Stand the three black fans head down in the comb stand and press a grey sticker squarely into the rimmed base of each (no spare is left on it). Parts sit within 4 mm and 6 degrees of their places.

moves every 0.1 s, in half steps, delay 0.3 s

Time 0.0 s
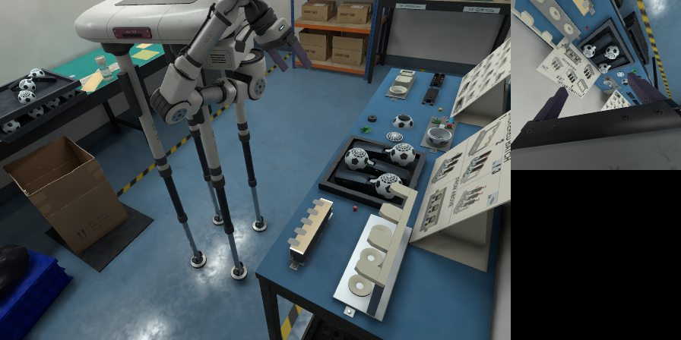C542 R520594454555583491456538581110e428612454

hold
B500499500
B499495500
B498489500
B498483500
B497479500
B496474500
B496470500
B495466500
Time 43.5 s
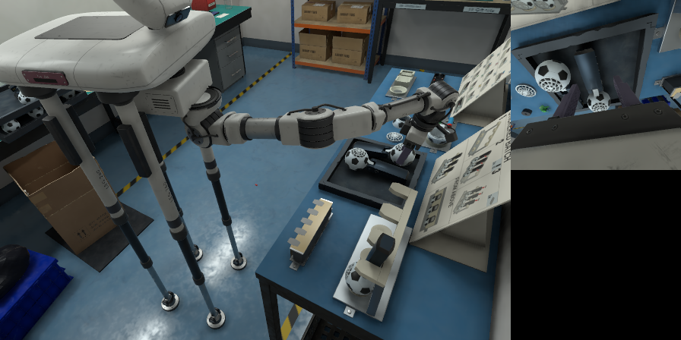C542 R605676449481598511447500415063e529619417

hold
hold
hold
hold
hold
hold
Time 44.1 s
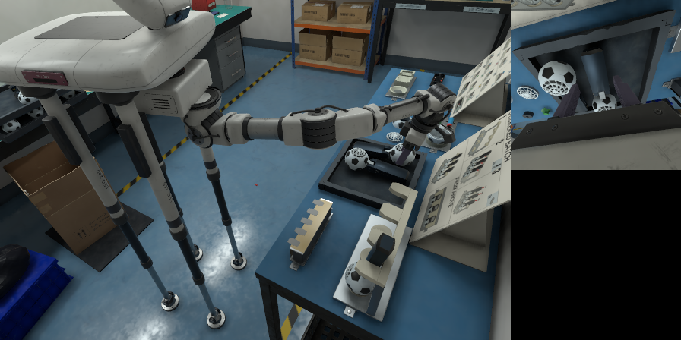C542 R606678451481598511447500415063e530620418

R503510496
R507524493
R513542492e508520511
R516552490e514526516
R511558492e510530512
R507560495e505532505
R500554498500500500500e502526500
R495546503
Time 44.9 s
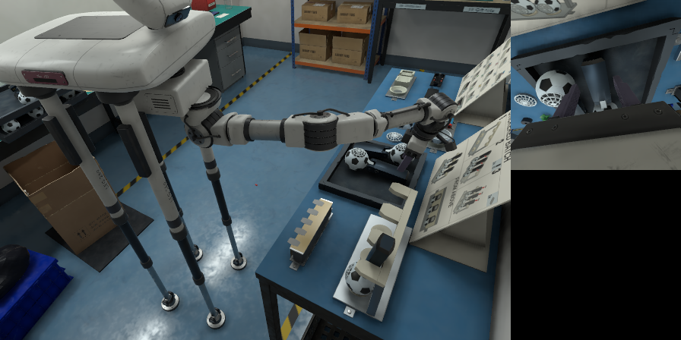C542 R608686449481598511447500415063e532625420

R493536505
R493528503
R496514501
hold
R500500500
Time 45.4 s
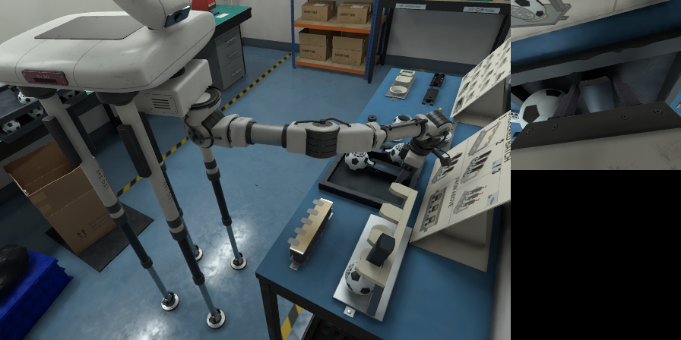C542 R608699449481598511447499415063e532631421

R500500500500500500472
hold
R500500500
hold
hold
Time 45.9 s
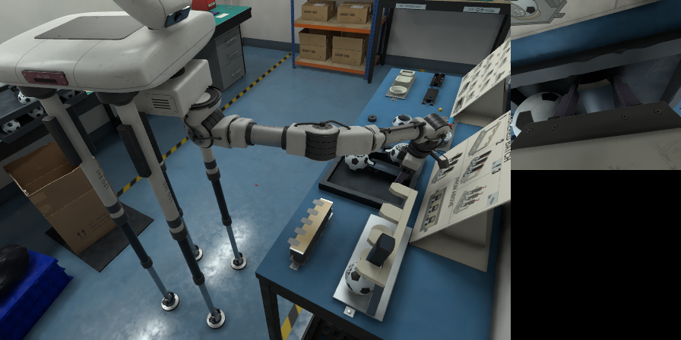C542 R608701449481598511447500415060e532632420

hold
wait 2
R500484500
R502464500
R503440496
R501422492498500498500e493454495
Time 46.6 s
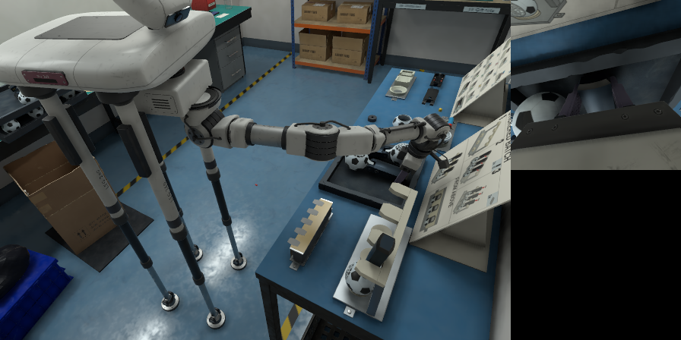C542 R608701449481598511447500415049e532632420

R493404477494502489500e477432466
R484394459487502480500e455416440
R473398439479500466500e428402418
R461410427474500458500e405408405
R450420417471500453500e395446395
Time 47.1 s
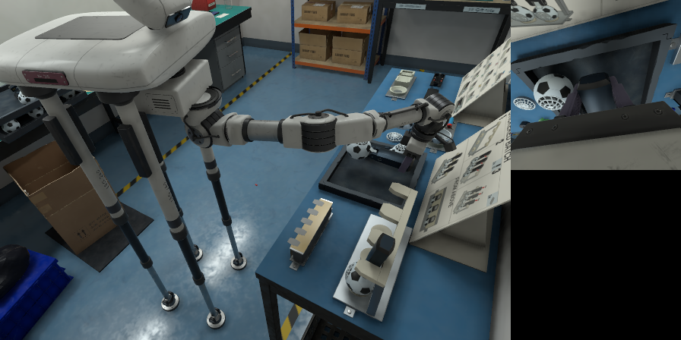C542 R607682446487599507446500416049e530622417

R444428415469500451500e391492392
R439438412469500451500e388516398
R435444409469500453500e380506413
R433448407469500453500e376514424
R429454406471500451500
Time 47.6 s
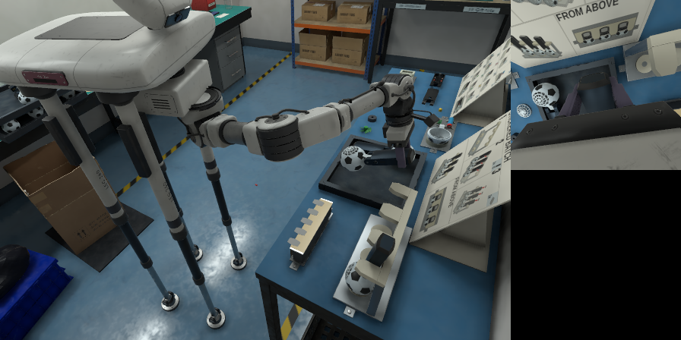C542 R595660425529594481446499416049e505605391

R427462406471500451500
R425464406467502448500e352516461
R425470408467502448500e349534469
R425478410471500451500e349556481
R429490420477500462500e360562491
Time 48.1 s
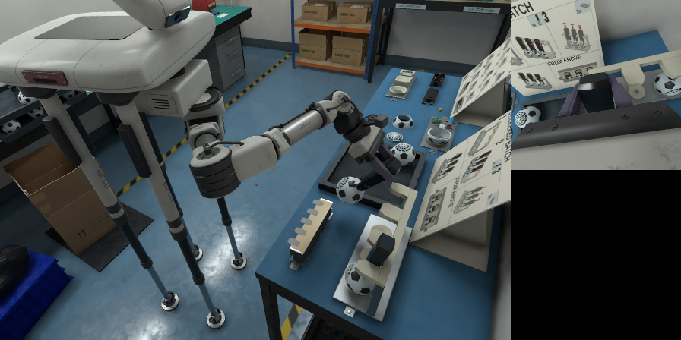C542 R576647400566562457446500416049e469609371

R437502434484500475500e388556505
R458514457492500489500e424540507
R477522476e463526506
R492516489e484512502
Re498504502
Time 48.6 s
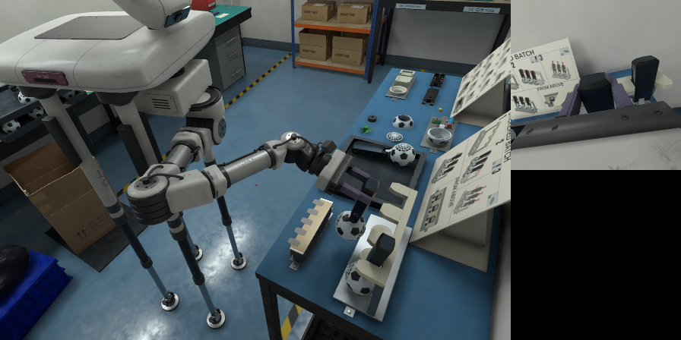C542 R557645379581527447445500416049e432622368

hold
hold
hold
hold
hold
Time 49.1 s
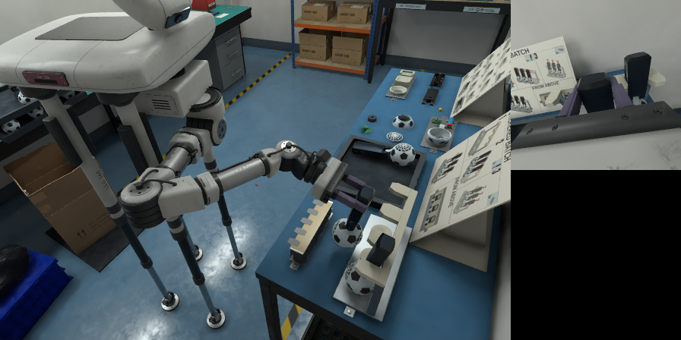C542 R556647377581526447445500416049e427626369

R509504493498500498500
R521510485
R534514477498500498500e524518491
R541514472498500498500e533516493
R545510470e535508493
R543508472e535504495
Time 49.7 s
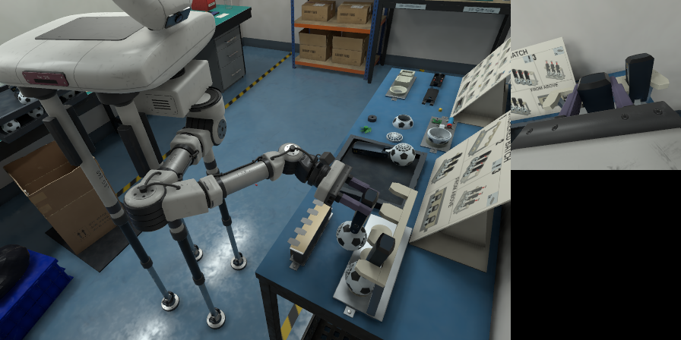C542 R560649374581525447445499416049e430628368

R534508479e527506496
R522510487e517512496
R513512492e509508497
R509512495500500500517
R505508497
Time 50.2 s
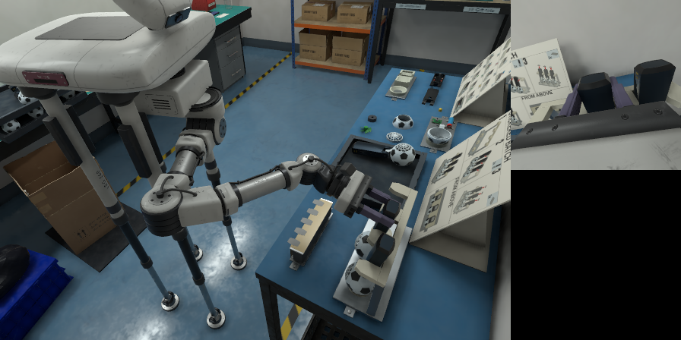C542 R569652367581524447445499416049e438631366

hold
hold
hold
hold
hold
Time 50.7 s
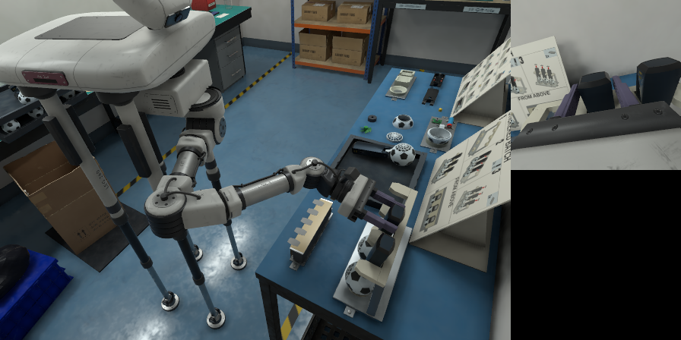C542 R571654367581524447445499416066e439632366

hold
R486496510
R471492520
R454486533498500502500e469482505
R448486547493498507500e472460508
R468494566478490523500e503430507
R492504576463484541500e547402509
